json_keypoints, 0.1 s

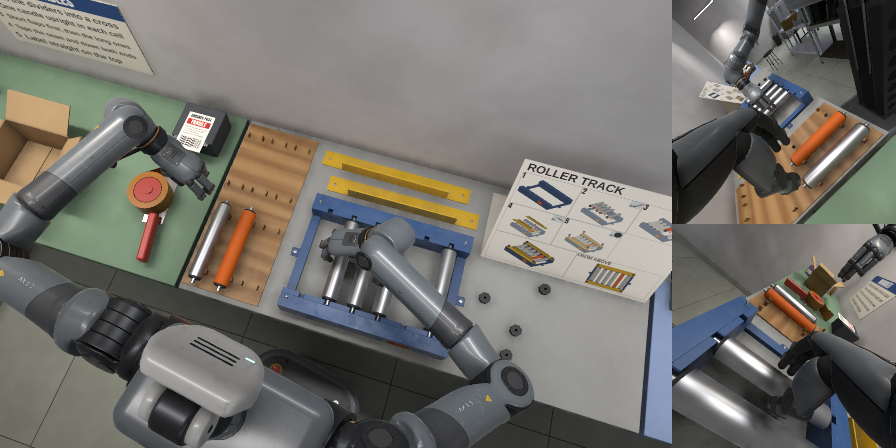R 445 13 70, 0 1 -100, -18 98 1, 44, tips 17 17 123, 26 77 125, 6 77 125, -13 40 65. L 400 383 209, 1 0 -100, 0 100 0, 43, tips 17 -17 124, 26 -76 125, 6 -76 125, -13 -40 66. Base. Camera 124 -143 1221, 32 17 -93, 46 -89 -1
{"right": {"points": [444.9, 11.9, 190.0, 450.4, -18.6, 69.8, 439.2, 43.9, 70.2], "thumb": [16.8, 16.9, 123.4], "index": [26.3, 76.9, 124.7], "middle": [5.6, 77.0, 124.8], "ring": [-13.1, 39.8, 65.0]}, "left": {"points": [399.2, 382.1, 329.0, 399.9, 414.2, 209.2, 399.7, 351.1, 208.9], "thumb": [16.8, -16.9, 123.5], "index": [26.2, -76.4, 124.6], "middle": [5.6, -76.3, 124.8], "ring": [-13.1, -40.4, 66.3]}, "base": [0.0, 0.0, 0.000]}

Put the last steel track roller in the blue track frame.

{"right": {"points": [441.5, -9.1, 230.9, 446.7, -39.6, 110.7, 436.1, 23.0, 111.1], "thumb": [16.9, 16.9, 123.4], "index": [26.2, 76.7, 124.7], "middle": [5.6, 76.8, 124.8], "ring": [-13.3, 40.0, 65.4]}, "left": {"points": [398.8, 382.0, 329.3, 399.6, 414.0, 209.4, 399.4, 351.2, 209.1], "index": [26.1, -76.2, 124.6], "ring": [-13.3, -40.3, 66.1]}}
